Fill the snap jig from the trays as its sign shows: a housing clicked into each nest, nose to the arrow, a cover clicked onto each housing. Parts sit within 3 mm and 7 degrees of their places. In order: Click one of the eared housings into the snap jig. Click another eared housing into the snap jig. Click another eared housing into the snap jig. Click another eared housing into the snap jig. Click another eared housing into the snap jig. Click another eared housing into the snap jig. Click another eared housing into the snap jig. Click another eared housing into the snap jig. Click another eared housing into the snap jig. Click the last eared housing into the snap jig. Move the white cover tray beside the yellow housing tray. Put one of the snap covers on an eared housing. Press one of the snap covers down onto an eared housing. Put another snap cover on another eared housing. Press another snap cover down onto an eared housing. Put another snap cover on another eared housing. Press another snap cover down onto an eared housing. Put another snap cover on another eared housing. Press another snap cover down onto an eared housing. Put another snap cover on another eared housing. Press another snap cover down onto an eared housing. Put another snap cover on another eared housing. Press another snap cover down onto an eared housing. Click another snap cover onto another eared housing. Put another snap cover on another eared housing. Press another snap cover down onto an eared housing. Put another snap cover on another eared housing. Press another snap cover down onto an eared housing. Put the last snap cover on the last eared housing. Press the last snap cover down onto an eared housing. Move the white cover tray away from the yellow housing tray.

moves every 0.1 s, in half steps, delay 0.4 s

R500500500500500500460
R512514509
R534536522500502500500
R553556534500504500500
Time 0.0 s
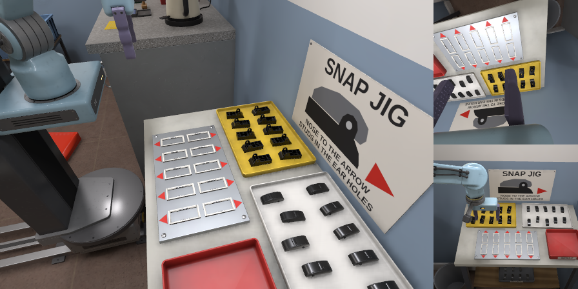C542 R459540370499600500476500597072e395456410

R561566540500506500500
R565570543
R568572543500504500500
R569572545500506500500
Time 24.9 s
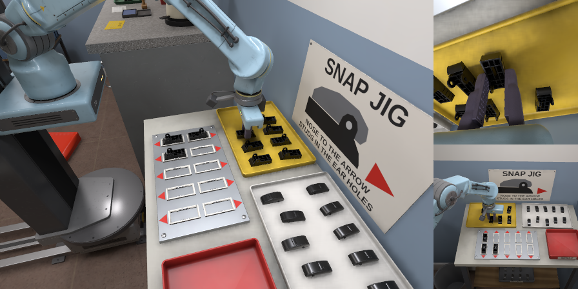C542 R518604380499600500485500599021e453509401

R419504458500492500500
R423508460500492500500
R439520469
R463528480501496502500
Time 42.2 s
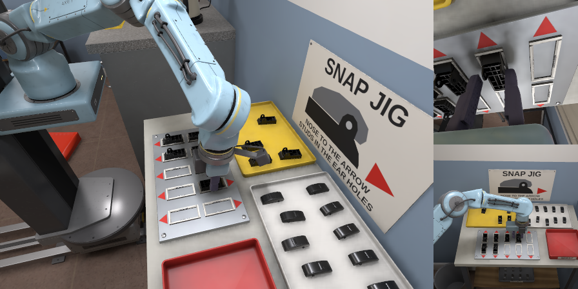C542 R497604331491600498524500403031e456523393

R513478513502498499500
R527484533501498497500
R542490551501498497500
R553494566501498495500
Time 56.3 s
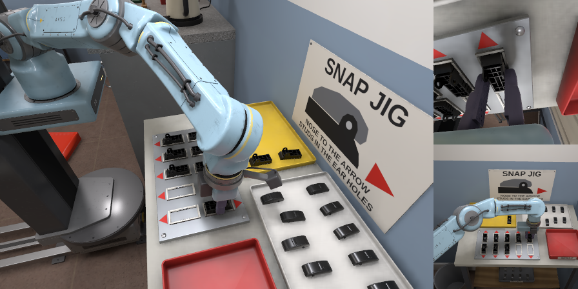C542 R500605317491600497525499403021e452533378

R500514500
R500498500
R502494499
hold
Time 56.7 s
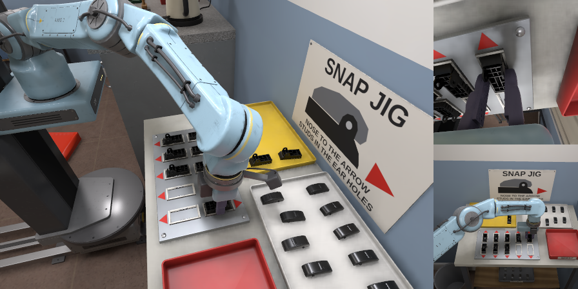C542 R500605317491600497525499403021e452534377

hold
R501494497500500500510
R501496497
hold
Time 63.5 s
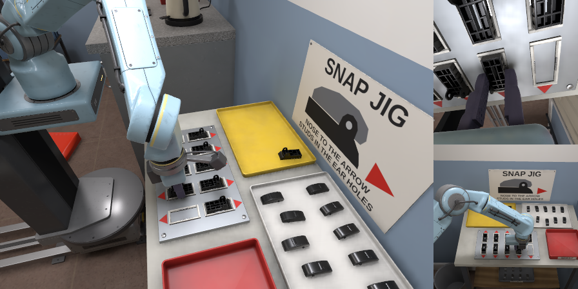C542 R480605327508600502524500403021e446506386

R502500499
R502500499
R499498498
R499492498
R501482497
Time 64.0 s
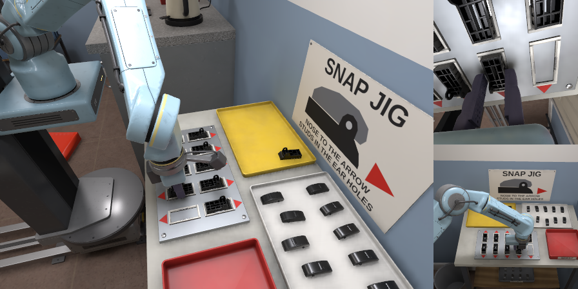C542 R479605327508600502524500403029e446506386

R505474497
R520476507500502496500
R542482519501504490500
R568490532502504485500
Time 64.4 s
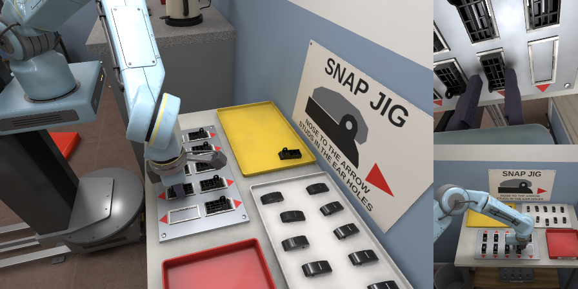C542 R480604327508600502524500403031e446506386

R584494538503504482500
R591498543502506480500
R591498543501506478500
R590500542503506477500
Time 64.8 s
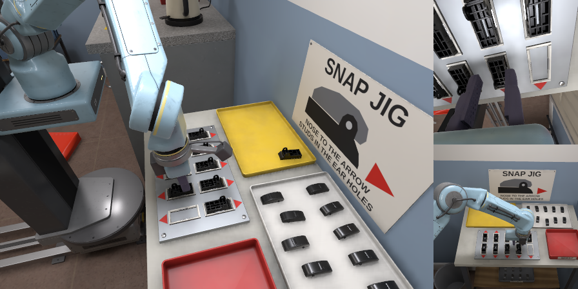C542 R484599328511599502523499403031e445504388

R591500543504506479500
R593498542504506479500
R593498542503504477500
R590498542503504477500
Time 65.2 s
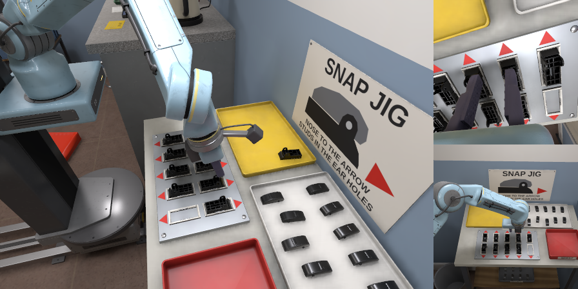C542 R503598337526597503518498402031e449506392

R587500541504506479500
R578500537505504481500
R559500528503502486500
R532498514502502492500
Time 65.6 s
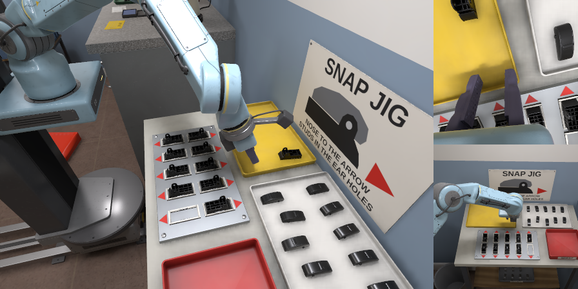C542 R523598346541591504514498401031e452511395

hold
hold
hold
R509512499
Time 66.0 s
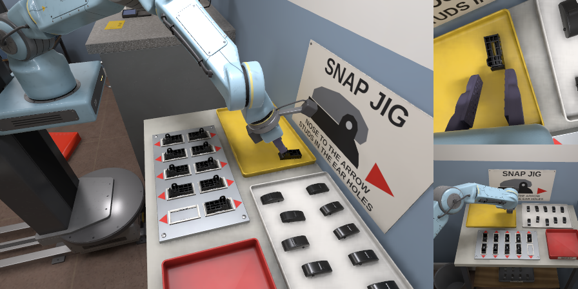C542 R540598354552585505511499401031e456518397

R518524499
R521532499
R521530499
R516524500
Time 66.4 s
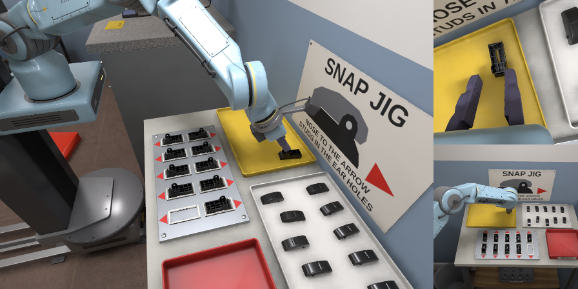C542 R541598355553584505510500401031e456518397

R510516501499500498469
R504506502
R502502503
hold
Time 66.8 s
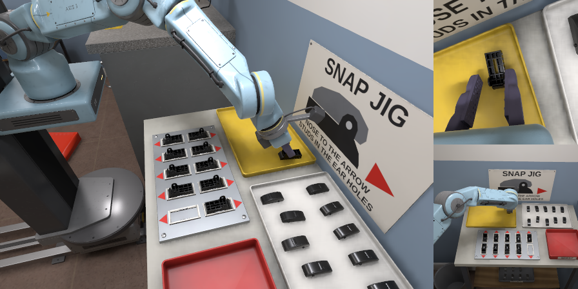C542 R545604355553584505510500401031e458526396

hold
hold
hold
hold
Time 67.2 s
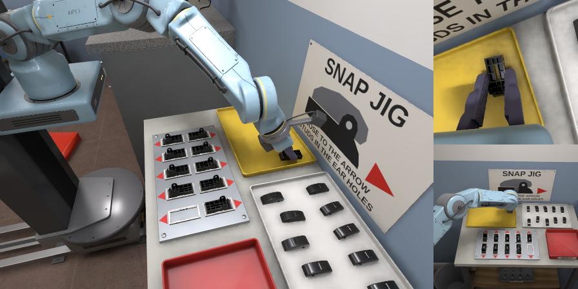C542 R546606355554584505510499401021e458528396

R493476497
R482452490
R457448472500496500500
R433468454501494502500
R417486443501494502500
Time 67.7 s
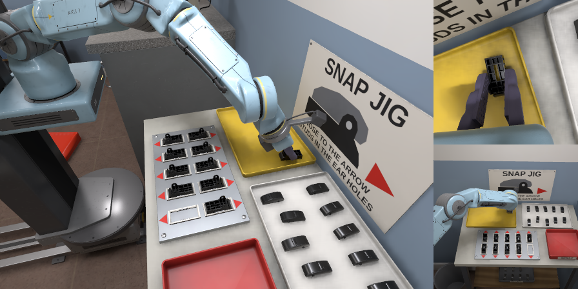C542 R546606355554584505510499401021e458528396

R411494441500494500500
R410500440500494500500
R412500439501494502500e465472458
R413500440501494502500e464476456
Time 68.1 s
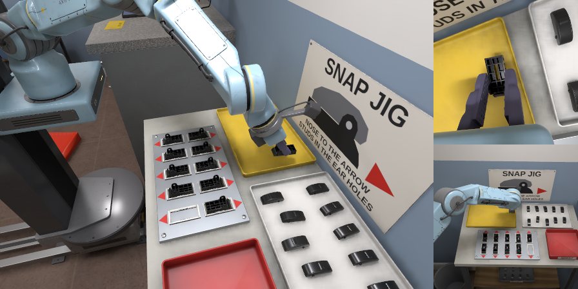C542 R538597350554584506513499401021e454517393

R411502441500494500500
R410500440500494500500
R413502440500494500500
R413502440500494500500
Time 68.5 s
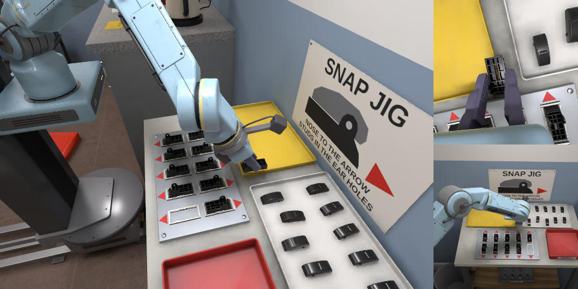C542 R519596337553584509517500401021e446508383

R414508442
R433520454501496502500
R456530470
R480524486500498500500
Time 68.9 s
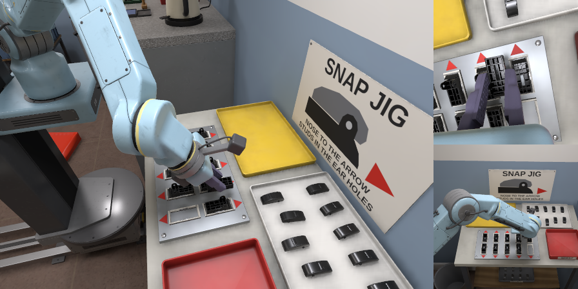C542 R499597324553584511522499402021e436504372

hold
hold
hold
R499508498
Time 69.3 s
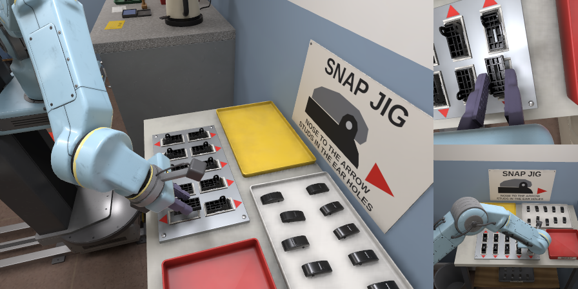C542 R485600314552584513525500403021e430505363

R499516498501502502500
R500522500
R501522502
R501522502
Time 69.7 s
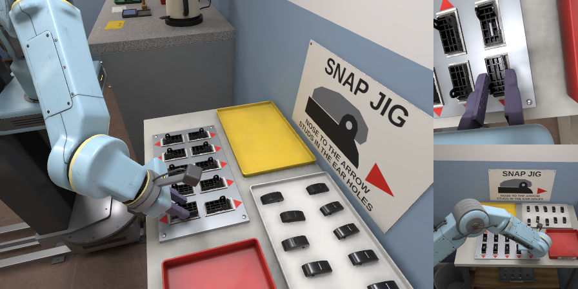C542 R484601313552584513525500403021e429505362

R501528502
R501528502
hold
R503514501
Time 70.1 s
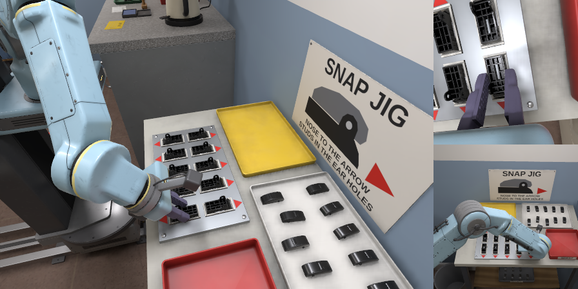C542 R484604313552584513524500403021e430507362

R502500499
R502498499
hold
hold
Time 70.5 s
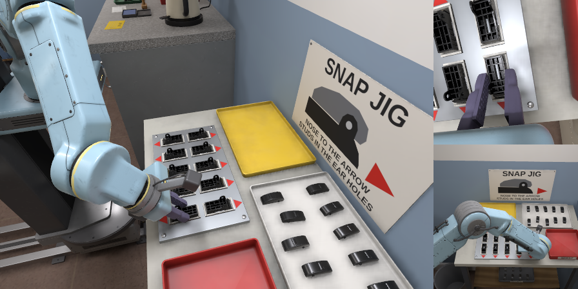C542 R484604313553584513524500403021e430507361

R502500499500500500510
R501500497500500500509
R501502497
hold
R500496500
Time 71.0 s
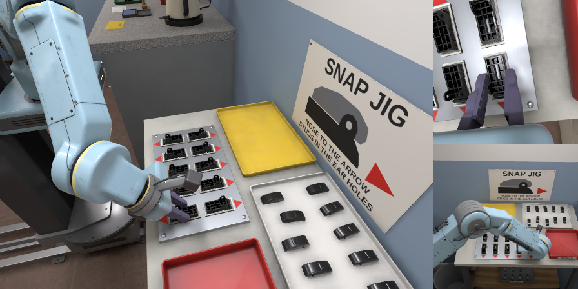C542 R484604313552584513524500403021e430507362

R501490497
R501480497
R503474498
R521474508498500504500
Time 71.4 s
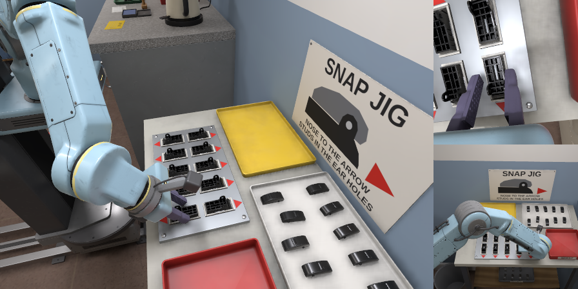C542 R484605313552584513524500403030e430507361

R542482519498500508482
R563492532498500513500
R577498540498502515500
R585500545496502516500
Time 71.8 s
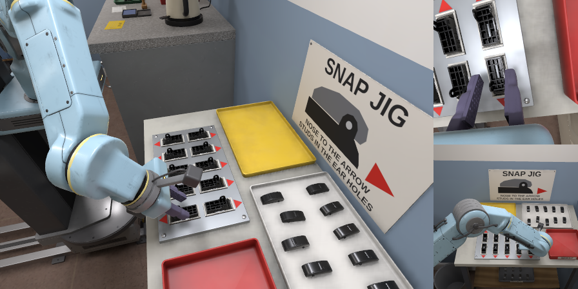C542 R484600312552584513524500403030e429505362

R588500545495502515500
R586500542495502515500
R584500543495500515500
R571500537497500514500
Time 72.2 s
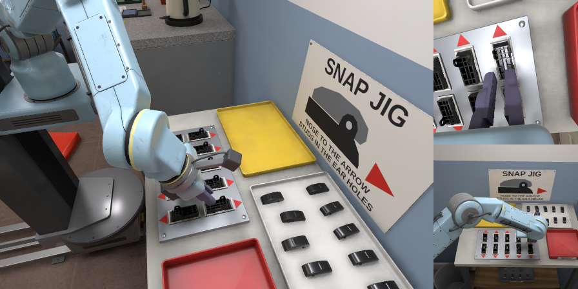C542 R499598320543589511523501403012e438508371

R556502527497502511500
R530502515
R511500507
hold
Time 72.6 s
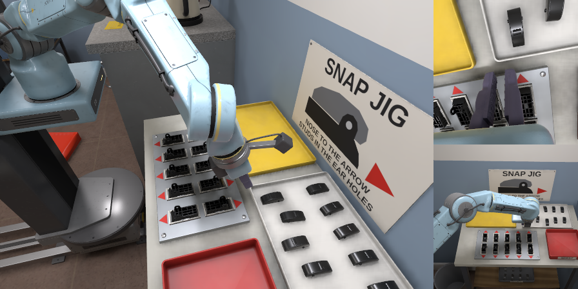C542 R517598329533594508523500403012e449518381

hold
hold
hold
R499500498
